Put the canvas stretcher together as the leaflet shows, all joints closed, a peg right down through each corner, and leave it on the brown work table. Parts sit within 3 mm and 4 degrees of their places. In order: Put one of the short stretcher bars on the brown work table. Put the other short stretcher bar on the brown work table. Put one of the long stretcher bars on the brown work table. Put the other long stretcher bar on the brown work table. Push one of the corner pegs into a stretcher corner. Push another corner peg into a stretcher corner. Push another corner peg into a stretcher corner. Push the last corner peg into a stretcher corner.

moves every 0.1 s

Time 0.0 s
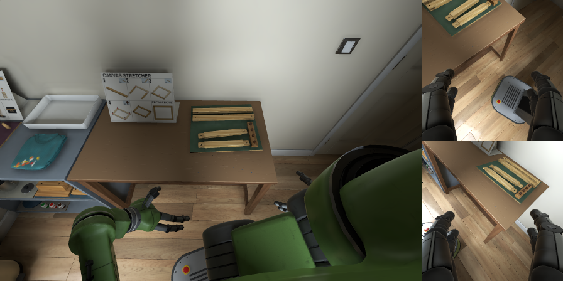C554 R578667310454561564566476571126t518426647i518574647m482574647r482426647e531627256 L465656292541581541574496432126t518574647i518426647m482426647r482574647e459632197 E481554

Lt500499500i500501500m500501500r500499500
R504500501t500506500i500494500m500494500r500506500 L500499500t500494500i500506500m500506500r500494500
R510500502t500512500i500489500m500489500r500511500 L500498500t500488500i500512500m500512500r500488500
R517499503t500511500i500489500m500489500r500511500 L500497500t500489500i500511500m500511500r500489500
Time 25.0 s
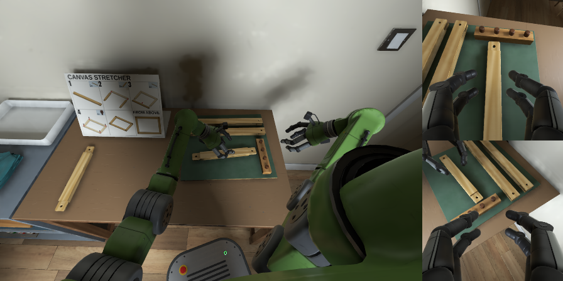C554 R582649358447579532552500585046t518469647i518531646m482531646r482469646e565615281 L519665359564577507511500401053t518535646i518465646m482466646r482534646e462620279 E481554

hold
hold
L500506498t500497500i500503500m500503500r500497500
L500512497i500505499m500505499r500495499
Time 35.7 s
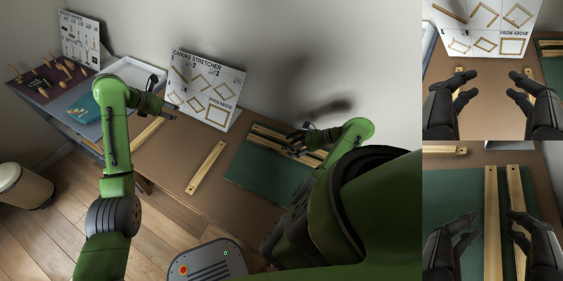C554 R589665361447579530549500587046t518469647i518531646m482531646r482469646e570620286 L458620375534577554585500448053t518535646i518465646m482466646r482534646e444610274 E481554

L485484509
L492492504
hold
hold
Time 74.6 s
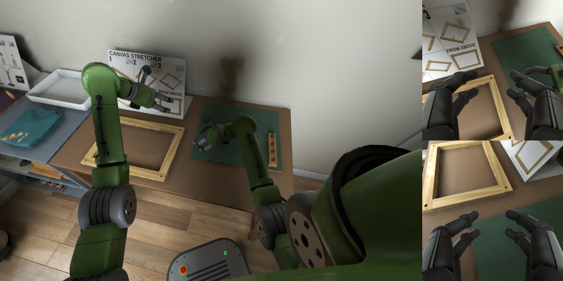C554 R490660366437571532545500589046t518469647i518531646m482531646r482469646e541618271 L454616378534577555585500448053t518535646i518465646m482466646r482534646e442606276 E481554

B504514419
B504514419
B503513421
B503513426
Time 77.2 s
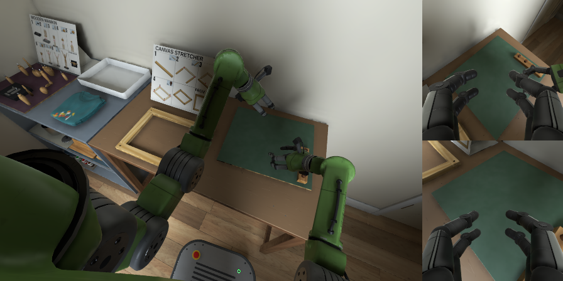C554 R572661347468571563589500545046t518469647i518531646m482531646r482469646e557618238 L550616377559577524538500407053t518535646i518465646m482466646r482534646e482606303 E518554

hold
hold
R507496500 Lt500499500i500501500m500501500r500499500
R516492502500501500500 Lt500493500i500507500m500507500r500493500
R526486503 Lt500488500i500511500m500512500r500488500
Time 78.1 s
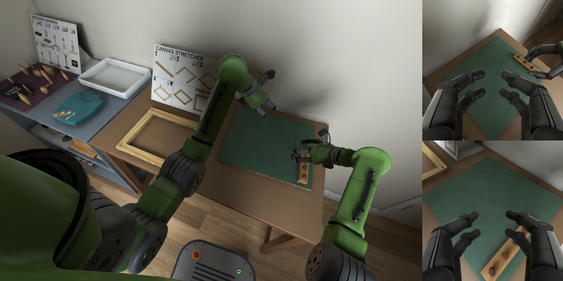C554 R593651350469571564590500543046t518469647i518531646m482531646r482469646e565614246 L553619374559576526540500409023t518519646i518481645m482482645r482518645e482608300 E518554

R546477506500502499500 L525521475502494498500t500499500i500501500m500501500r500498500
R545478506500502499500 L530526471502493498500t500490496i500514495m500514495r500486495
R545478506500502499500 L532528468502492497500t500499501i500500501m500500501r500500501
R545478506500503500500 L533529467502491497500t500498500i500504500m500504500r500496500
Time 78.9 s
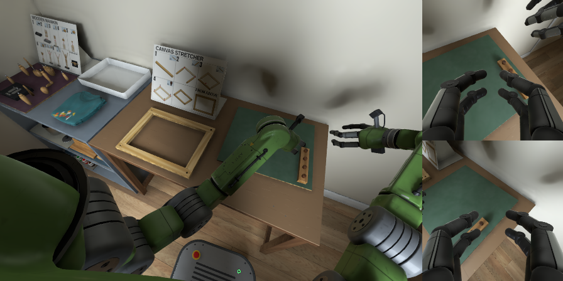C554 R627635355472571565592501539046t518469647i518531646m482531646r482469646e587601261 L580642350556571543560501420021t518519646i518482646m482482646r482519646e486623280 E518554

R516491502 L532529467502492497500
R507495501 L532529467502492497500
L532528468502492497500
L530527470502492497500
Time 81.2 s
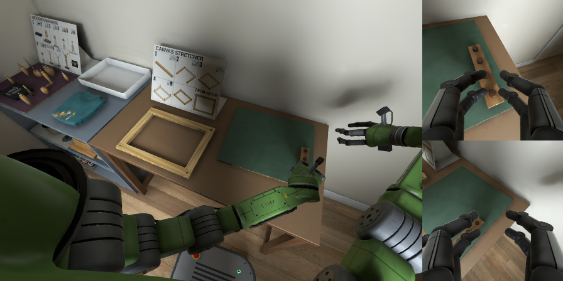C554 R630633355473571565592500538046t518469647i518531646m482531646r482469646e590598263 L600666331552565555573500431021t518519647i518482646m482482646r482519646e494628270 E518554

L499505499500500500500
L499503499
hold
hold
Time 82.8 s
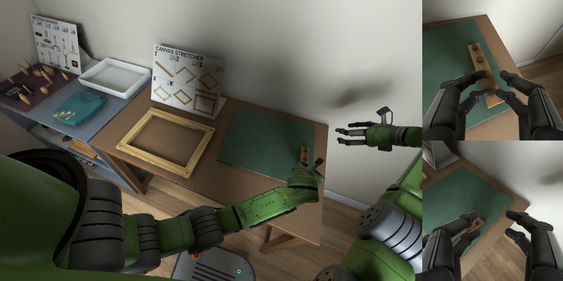C554 R630633355473571565592500538046t518469647i518531646m482531646r482469646e590598263 L600665331552565555573500431022t518519647i518482646m482487645r482513645e494628270 E518554

L492471504
L483475510500499500500
L470484520500498500500
L459493527500497500500
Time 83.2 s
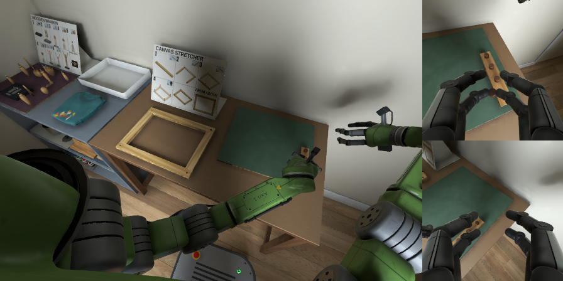C554 R630633355473571565592500538046t518469647i518531646m482531646r482469646e590598263 L591657337551565556574500432022t518519647i518482646m482487645r482513645e490628271 E518554

L453499531500497500500
L452499531500497500500
L452499531500496500500
L452499531500496500500e478507501
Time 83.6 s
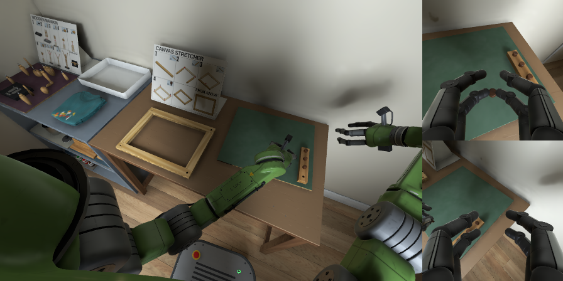C554 R631633355473571565592500538046t518469647i518531646m482531646r482469646e591598263 L572657349549565558577500436022t518519647i518482646m482487645r482513645e479630271 E518554

L452499531500497500500e480507500
L450500529500497501500e481505499
L449499527501496500500e481503497
L448499525501496500500e482503496
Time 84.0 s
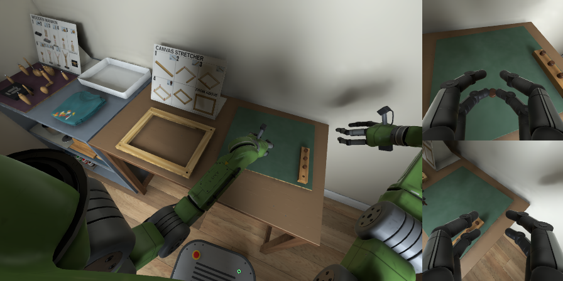C554 R631633355473571565592500538046t518469647i518531646m482531646r482469646e591598263 L552656361546565560579500439022t518519647i518482646m482487645r482513645e471632270 E518554

L448499523500497500500e483503495
L447499521500497500500e485502495
L446500519500497500500e486501493
L445500518500497501500e488501493
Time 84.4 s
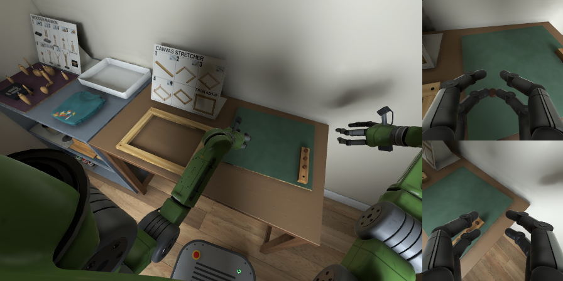C554 R631633355473571565592500538046t518469647i518531646m482531646r482469646e591598263 L530657370544565561581499442022t518519647i518482646m482487645r482513645e464634268 E518554

L445500518500496501500e490501495
L445500518501496500500e492501496
L445500516501497500500e493501497
L444500514500497500500e494501498
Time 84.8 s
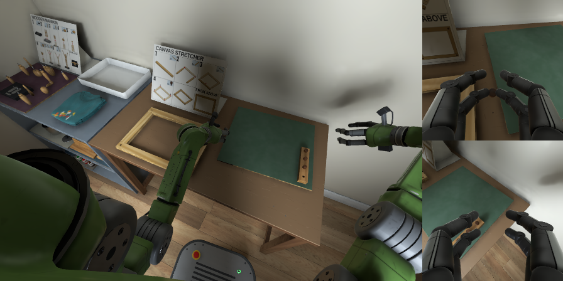C554 R631633355473571565592500538046t518469647i518531646m482531646r482469646e591598263 L508657377542565563584500445022t518519647i518482646m482487645r482513645e460634266 E518554

L444499512500497501500e495500500
L444499511500496501500e495500500
L443500508500496500500e495500501
L442500506500497500500e495500502
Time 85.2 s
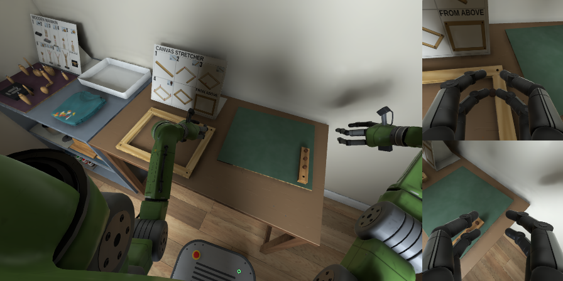C554 R631633355473571565592500538046t518469647i518531646m482531646r482469646e591598263 L485657382539565565586500449022t518519647i518482646m482487645r482513645e458634266 E518554

L443500504500497500500e495500503
L443500504500497501500e494499506
L442500503500496501500e493499508
L443499503e491499510
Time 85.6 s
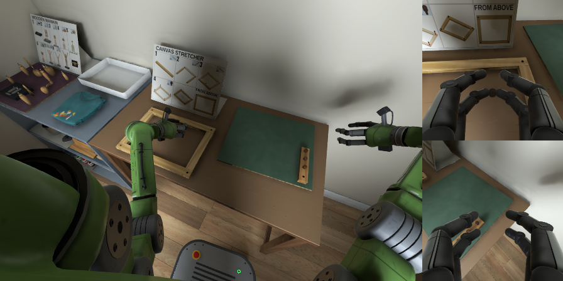C554 R631633355473571565592500538046t518469647i518531646m482531646r482469646e591598263 L462657383536565567588500453022t518519647i518482646m482487645r482513645e455634268 E518554

L443500500500497500500e490498511
L442499499500496500500e488497512
L442500496500496500500e487497511
L443500495500496501500e485498511
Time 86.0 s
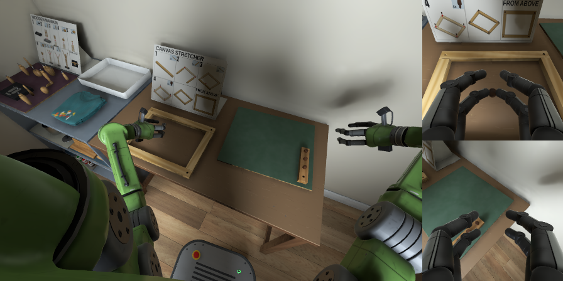C554 R631633355473571565592500538046t518469647i518531646m482531646r482469646e591598263 L438657383534565568590500456022t518519647i518482646m482487645r482513645e451633272 E518554

L443499492500496501500e484497509
L444499490e483496510
L444500489499497500500e481495510
L444500489499496500500e479495510
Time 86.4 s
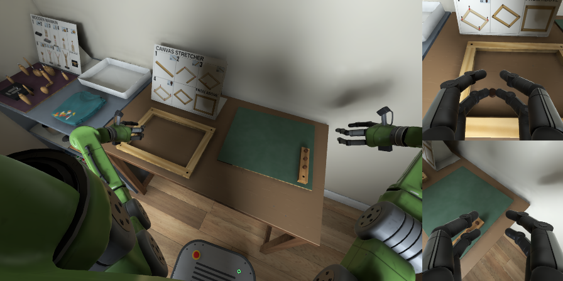C554 R631633355473571565592500538046t518469647i518531646m482531646r482469646e591598263 L415657379531565569592499460022t518519647i518482646m482487645r482513645e444631276 E518554

L445500489500496501500e478494509
L448501489500497501500e477494508
L457506491500497501500e480496507
L469513493e486499504
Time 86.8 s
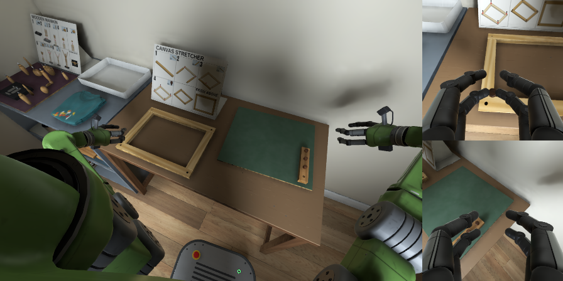C554 R631633355473571565592500538046t518469647i518531646m482531646r482469646e591598263 L396658376528565571593500464022t518519647i518482646m482487645r482513645e435629279 E518554

L483519496
L493519498500499500500
L498513498
hold
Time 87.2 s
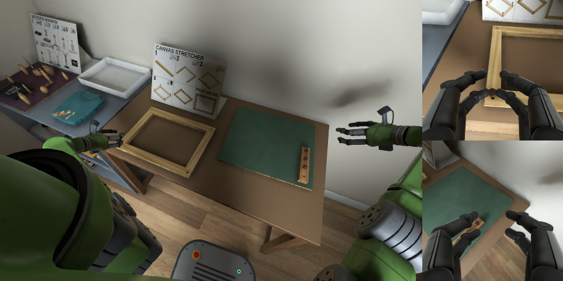C554 R631632355473571565592500538046t518469647i518531646m482531646r482469646e591598263 L392665375527565571593500464022t518519647i518482646m482487645r482513645e433629279 E518554

hold
hold
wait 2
L501499500
hold
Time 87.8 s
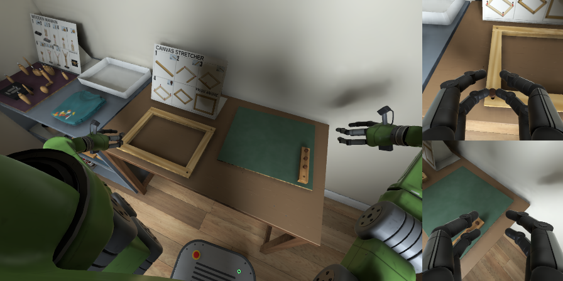C554 R631632355473571565592500538046t518469647i518531646m482531646r482469646e591598263 L393665375527565571594500465022t518519647i518482646m482487645r482513645e433630279 E518554

L501500499
hold
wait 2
L500499498
L499499496
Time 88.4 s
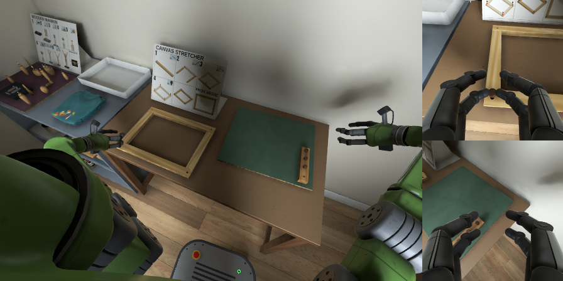C554 R631632355473571565592500538046t518469647i518531646m482531646r482469646e591598263 L393665375527565571594500465022t518519647i518482646m482487645r482513645e433630279 E518554

L499500496
L500501497
L500502499
L500502499
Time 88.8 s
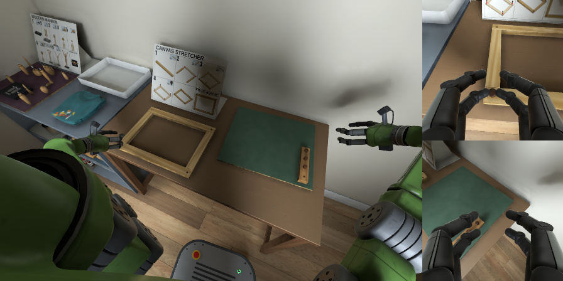C554 R631632355473571565592500538046t518469647i518531646m482531646r482469646e591598263 L393665374527565571594500465022t518519647i518482646m482487645r482513645e433630279 E518554

hold
L500501499
L500501499
L500502499
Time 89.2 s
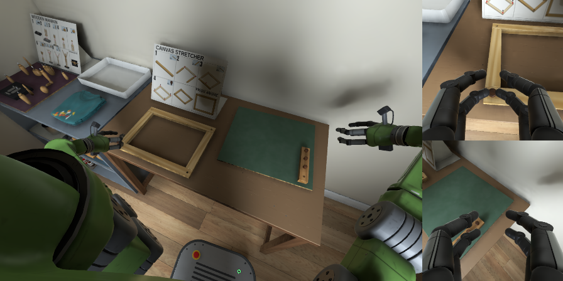C554 R631632355473571565592500538046t518469647i518531646m482531646r482469646e591598263 L393666374527565571594500465022t518519647i518482646m482487645r482513645e433630279 E518554

hold
L500501499
L500502499
L500503499
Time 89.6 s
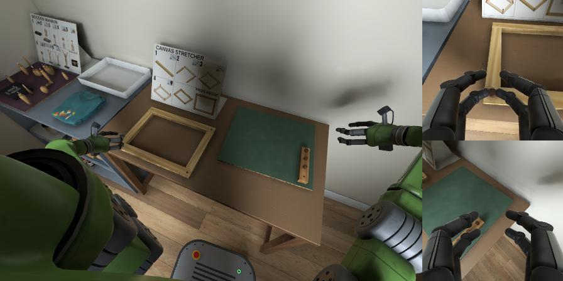C554 R631632355473571565592500538046t518469647i518531646m482531646r482469646e591598263 L393667374527565571594500465022t518519647i518482646m482487644r482513645e433630278 E518554

L500503499
L500503499
L500504499
L500504499
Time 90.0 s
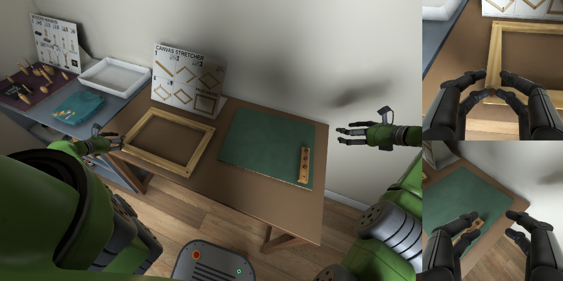C554 R631632355473571565592500538046t518469647i518531646m482531646r482469646e591598263 L393669374527565571594500465022t518519647i518482646m482487644r482513645e433631278 E518554

L500503499
hold
L500500499
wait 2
Lm500508497r500492497
Lm500501500r500499500
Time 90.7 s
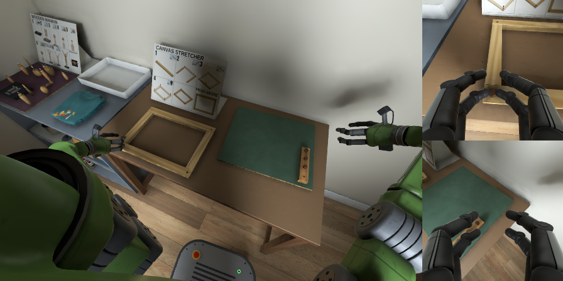C554 R631632355473571565592500538046t518469647i518531646m482531646r482469646e591598263 L393670374527565571594500465022t518519647i518482646m482487645r482513645e433631278 E518554

Lt500501500i500499500m500499500r500501500
Lt500502500i500498500m500499500r500501500
Lt500503500i500497500m500498500r500502500
Lt500504500i500496500m500498500r500502500
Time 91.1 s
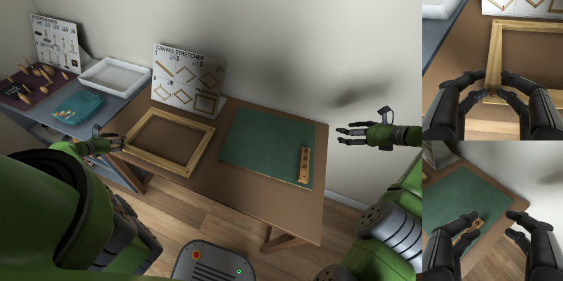C554 R631632355473571565592500538046t518469647i518531646m482531646r482469646e591598263 L393670374527565571594500465026t518522647i518479646m482485645r482516645e433631278 E518554

Lt500504500i500496500m500492500r500507500
Lm500492501r500508501
Li500498500m500493501
Lm500496501r500504501
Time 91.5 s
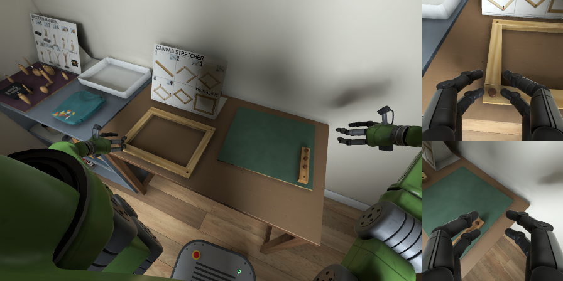C554 R631632355473571565592500538046t518469647i518531646m482531646r482469646e591598263 L393670374527565571594500465033t518525647i518476646m482477646r482524646e433631278 E518554

Li500499500
hold
L500493499
L500483499
L505476501
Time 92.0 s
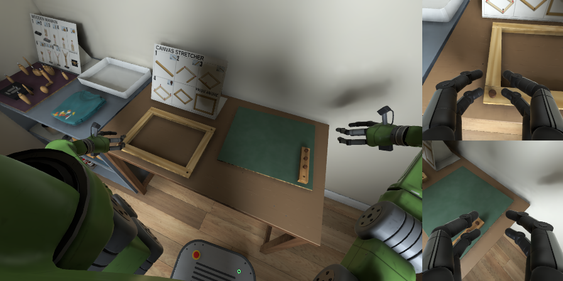C554 R631632355473571565592500538046t518469647i518531646m482531646r482469646e591598263 L393666374527565571594500465034t518525647i518475646m482476646r482524646e434630278 E518554

L514475503500501500500
L528481506
L542489509500502500500
L551497512500503500500
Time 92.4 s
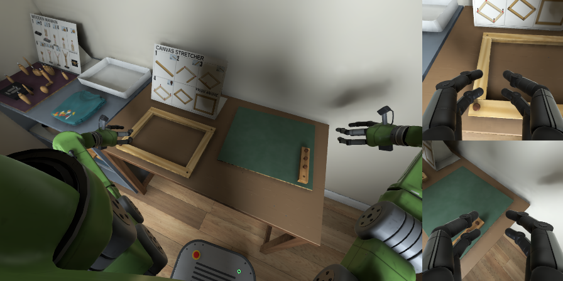C554 R631632355473571565592500538046t518469647i518531646m482531646r482469646e591598263 L406660377528566570593500463034t518525647i518475646m482476646r482524646e439630277 E518554

L553499513500503500500
L554500513500503499500
L554499512500503499500
L554499511500503500500
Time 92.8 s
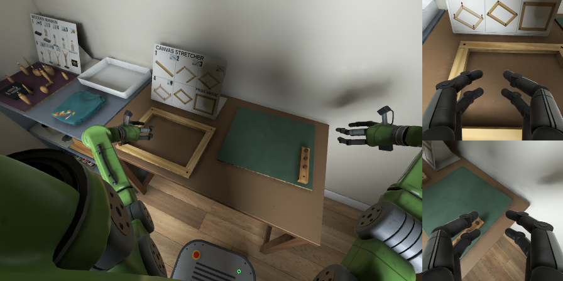C554 R631633355473571565592500538046t518469647i518531646m482531646r482469646e591598263 L428660383530566569591500460034t518525647i518475646m482476646r482524646e447631274 E518554

L554499509501503500500
L555499507501503500500
L555499505500503499500
L555499504500503499500
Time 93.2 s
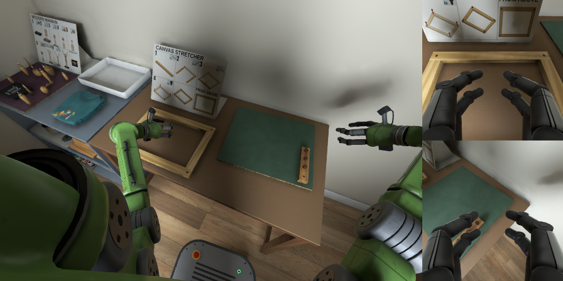C554 R631633355473571565592500538046t518469647i518531646m482531646r482469646e591598263 L451659386533566568590500456034t518525647i518475646m482476646r482524646e452632271 E518554

L555499502500503499500
L555499500501503500500
L555499499501503500500
L555499498500503499500
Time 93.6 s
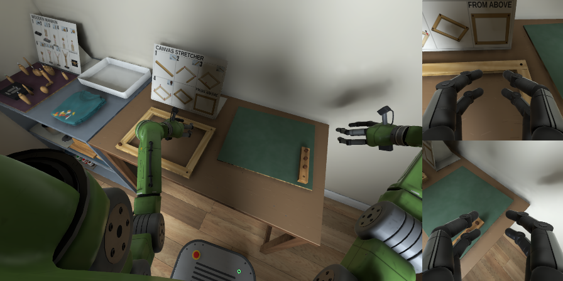C554 R631633355473571565592500538046t518469647i518531646m482531646r482469646e591598263 L473659386535566567588501453034t518525647i518475646m482476646r482524646e456633269 E518554

L555500498500503499500
L555499497500503499500
L554499496500503500500
L554499493500503500500
